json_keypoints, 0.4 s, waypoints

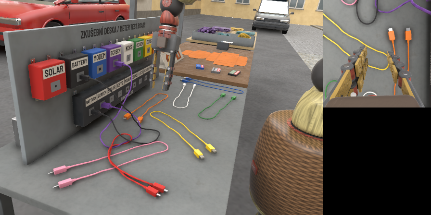R 584 -78 144, 6 22 -97, 95 -31 -1, 40. Base. Camera 539 814 435, 3 -92 -39, -99 -7 8
{"arm": {"points": [577.1, -104.0, 261.1, 555.9, -68.6, 144.5, 612.7, -86.9, 144.0]}, "base": [0.0, 0.0, 0.000]}

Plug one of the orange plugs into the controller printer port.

{"arm": {"points": [639.6, -88.4, 185.3, 614.9, -55.9, 68.6, 673.5, -67.8, 68.2]}, "base": [-0.1, -0.1, 0.000]}
